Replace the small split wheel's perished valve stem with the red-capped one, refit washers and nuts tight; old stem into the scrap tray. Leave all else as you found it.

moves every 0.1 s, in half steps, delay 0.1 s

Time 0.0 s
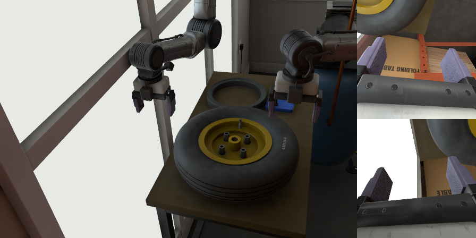C536 R467648467500600500594500465094e511617534 L558635427500600500593500464094e638593443

hold
L499500502500508500500
L497500503500520500500
L495500503499542502500
L492500506499566502500
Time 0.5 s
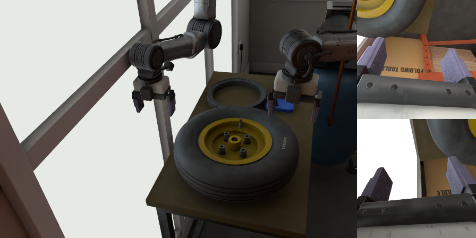C536 R467648467500600500594500465094e511617534 L557635428500600500590500456094e638592442

L489498507499588502500
L487498510499604502500
L485498511500614503500
L487500512500618503500
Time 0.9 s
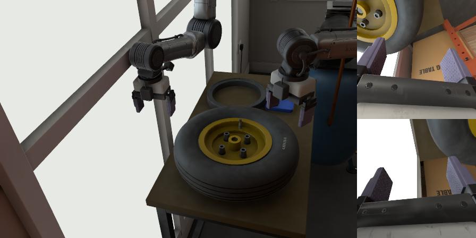C536 R467648467500600500594500465094e511617534 L555634429499600499544500410094e637588438

L485500511500618503500
L485498511500618503500
L484498513502618504500e485462471
L486498514502616504500
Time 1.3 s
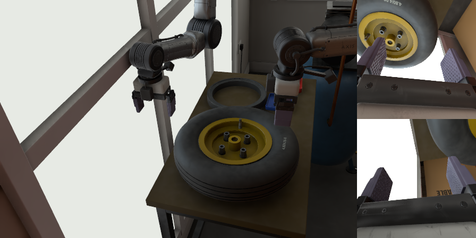C536 R466648467500600500594500465094e511617534 L552634432497600502462501407094e635581432

L487498512500616503500
L487500512502618501500
L488500511502610501500
L489498509503596503500
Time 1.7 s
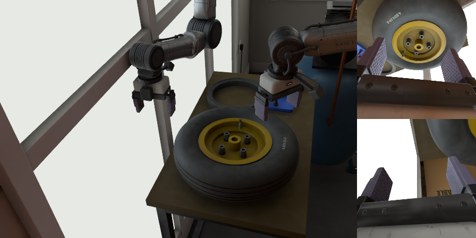C536 R467648467500600500594500465094e511617534 L549634434499600505406501465094e631574427

L492498509503574500500
L495500506501552498500
L497500503500530500500
L499500502
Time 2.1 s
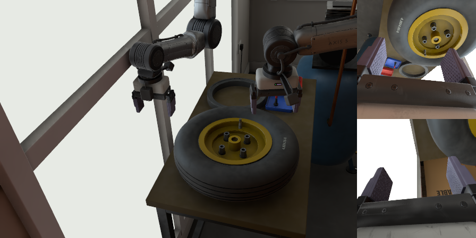C536 R466648467500600500594500465094e511617534 L548634436501600507401500513094e627570425

L500500500
hold
L500500500500500500460
L497506503500504500460
L494516508500510500460
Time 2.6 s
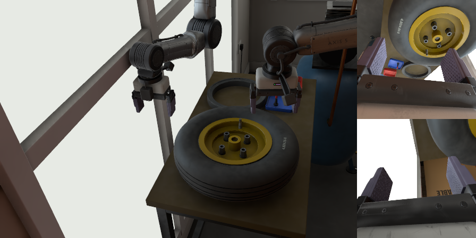C536 R467648467500600500594500465094e511617534 L548634436501600507401500515094e626570425

L486532514499518502500
L477550520497528500500
L468568528496538502460
L463580534496546502460
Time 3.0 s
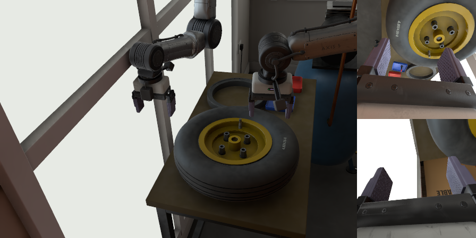C536 R467648467500600500594500465094e511617534 L545640438502600506404500527077e622572427

L460586537496550502460
L460588537495552503464
L463582534496548505500
L467572530497542503500
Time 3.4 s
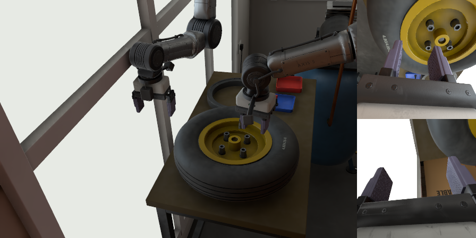C536 R466648467500600500594500465094e511617534 L537658446502600502419500559041e610580433

L473554522497532503500
L481536516497522503500
L492520509499512502500
hold
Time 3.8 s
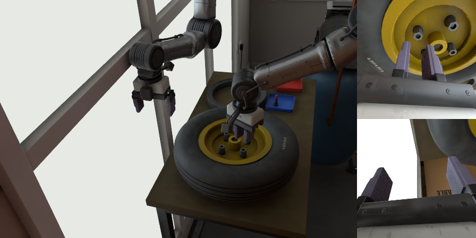C536 R466648467500600500594500465094e511617534 L531670451500600500436500576023e602584440

L500500500500502500500
hold
L500500500
L500506500
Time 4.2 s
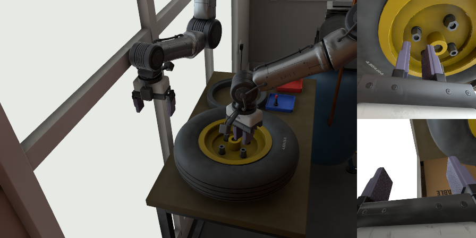C536 R467648467500600500594500465094e511617534 L531671451500600500438500578023e602585440

L498516499
L500532500
L500544500500498500500
L500548500
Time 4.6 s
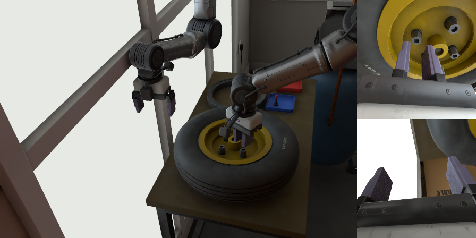C536 R467648467500600500594500465094e511617534 L531674451500600500438500578023e601586442

L500542500
L500530500
L500520500499500502477
L500510500
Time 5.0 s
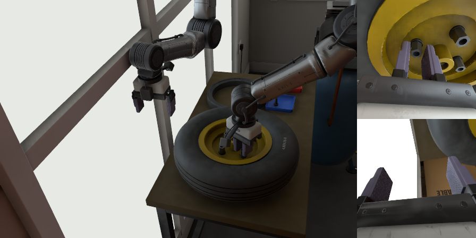C536 R466648467500600500594500465094e511617534 L531683451500600500437500578023e598590447

L500504500500500500500
L500500500
hold
hold
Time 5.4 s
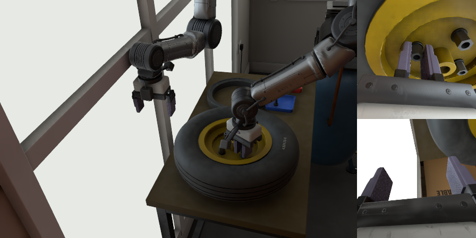C536 R467648467500600500594500465094e511617534 L531684451500600500437500578017e598591448

hold
L500498500500470500500
L500498500500420500500e508510506
L500498500500386500500
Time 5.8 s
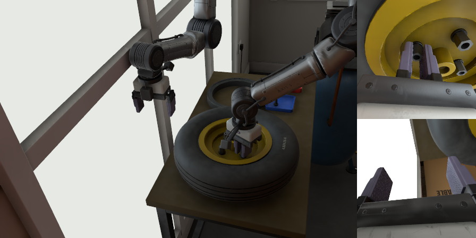C536 R466648467500600500594500465094e511617534 L531684451500600500432500573016e598591448

L500498500500376500500
L500498500500374500500
L500498500500372500500
L500498500500372500500
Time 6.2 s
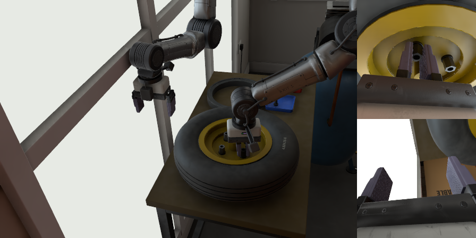C536 R467648467500600500594500465094e511617534 L531684451500600500400500498016e601595452

L500498500500374500500e510520522
L500498500500374500500
L500498500500374500500
L500498500500374500500
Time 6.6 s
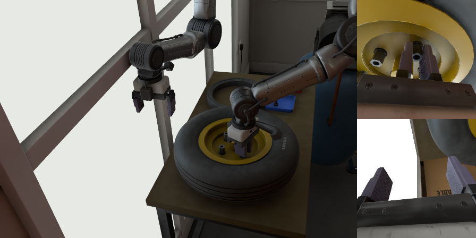C536 R466648467500600500594500465094e511617534 L531684451500600500440500420016e603600457

L502498501502374501500
L502498501502374501500
L502498501500374500500e504518532
L502498501502374501500
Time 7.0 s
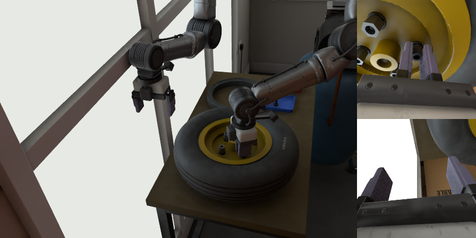C536 R466648467500600500594500465094e511617534 L531684451500600500525500403016e605605464

L502498501502374501500
L502498501500372500500
L502498501500374500500
L502500501500374500500e493514542
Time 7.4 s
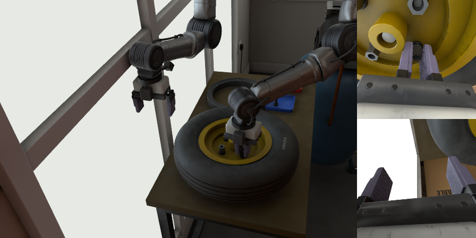C536 R466648467500600500594500465094e511617534 L531684451500600500591500459016e604609472

L502500501500374500500
L502500501500372500500
L502500501500374500500
L502500501500376500500e486506538
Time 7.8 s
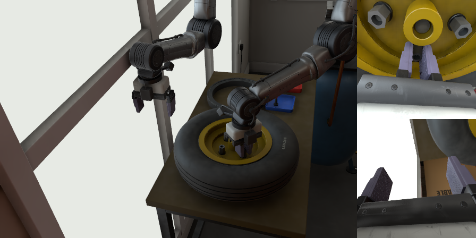C536 R466648467500600500594500465094e511617534 L531684451500600500589500547016e602611482

L502500501500378500500e493502520
L502500501500378500500e497502510
L502500501500378500500e499500504
L502500501500402500500e503500497
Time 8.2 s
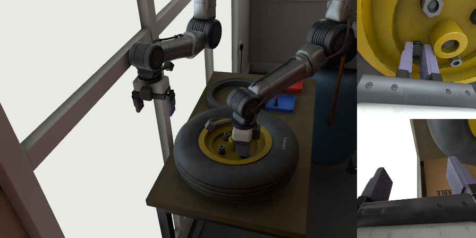C536 R466648467500600500594500465094e511617534 L531683451500600500532500595016e600612487

L502500501500446500500
hold
hold
hold
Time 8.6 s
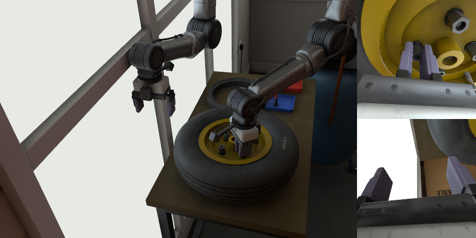C536 R466648467500600500594500465094e511617534 L531683451500600500476500597016e600612487

L502500501500502500510
L502500501500502500508
hold
hold
L498500499500508500500
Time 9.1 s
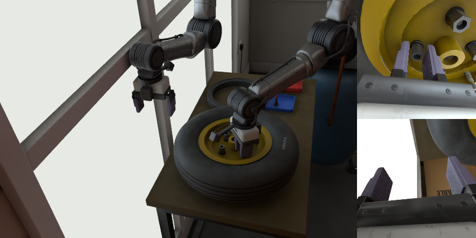C536 R467648467500600500594500465094e511617534 L531683451500600500476500597024e600612487

L498500499500550500500
L501498498500596500500e520496462
L503498497500622500500
L504500495500626500500
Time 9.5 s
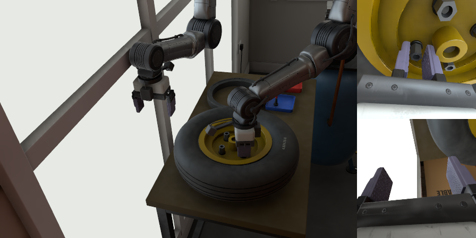C536 R467648467500600500594500465094e511617534 L531683451500600500520500598024e602612483

L500500497502626501500e514486449
L500500497502626501500
L498500496500626500500
L497500500500626500500
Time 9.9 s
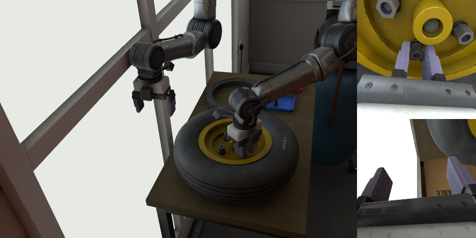C536 R467648467500600500594500465094e511617534 L531683450500600500589500545024e605609473

L496500502500626500500e499480457
L497500500500626500500
L500498500500626500500
L499498504502626501500
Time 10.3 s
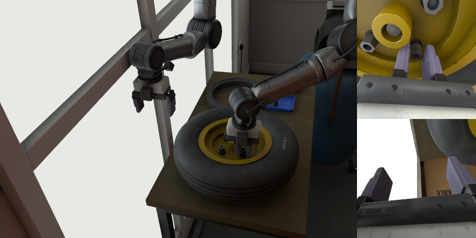C536 R467648467500600500594500465094e511617534 L531684450500600499591500459024e605605465

L500500506500626500500e496476462
L502500501500626500500
L503500500500626500500
L504500498500626500500
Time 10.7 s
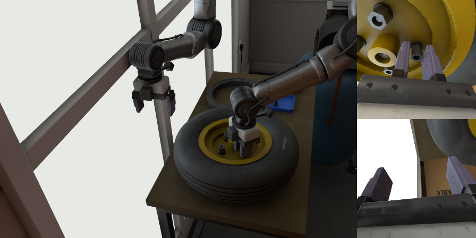C536 R466648467500600500594500465094e511617534 L531683451500600500524500403024e604601458

L503500500500626500500
L500498497500626500500e483472470
L497498497500626500500
L498500496500626500500
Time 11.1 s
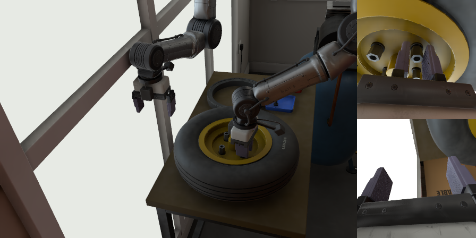C536 R467648467500600500594500465094e511617534 L531683451500600500440500420024e602596452

L498500499500626500500
L497500500500626500500
L496498502500626500500e477474483
L496500502500628500500
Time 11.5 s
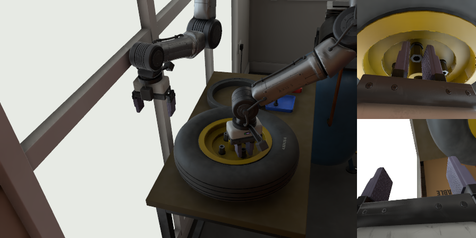C536 R467648467500600500594500465094e511617534 L531683450500600500400500497024e599591448

L499500502500628500500
L502500504500626500500
L502498504500626500500
L500500503500618500476e481478489
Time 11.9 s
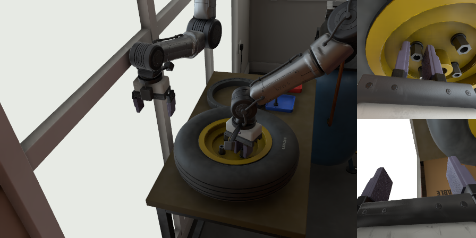C536 R467648467500600500594500465094e511617534 L531683451500600500436500577024e595587445

L500500500500576500500
L500500500500530500500
hold
hold
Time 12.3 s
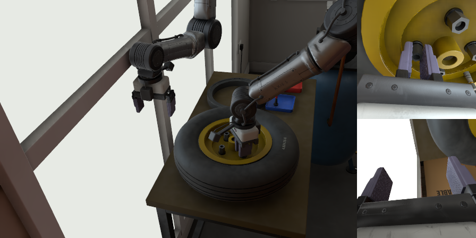C536 R467648467500600500594500465094e511617534 L531683451500600500476500597016e592584444

hold
L500500500500492500500
L500500500500450500500
L500500500500404500500
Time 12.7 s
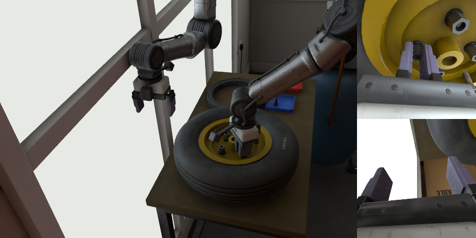C536 R467648467500600500594500465094e511617534 L531683451500600500472500596016e592584444

L500500500500380500500
L500500500500376500500e518518510
L500500500500374500500
L500500500500374500500
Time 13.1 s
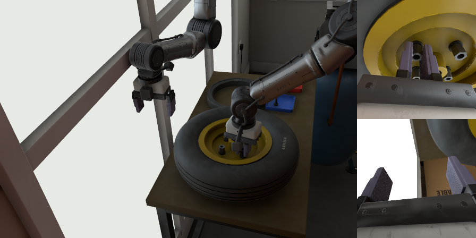C536 R467648467500600500594500465094e511617534 L531683451500600500410500543016e596587445

L500500500500374500500
L500500500500374500500e515520516
L500500500500374500500
L500500500500374500500
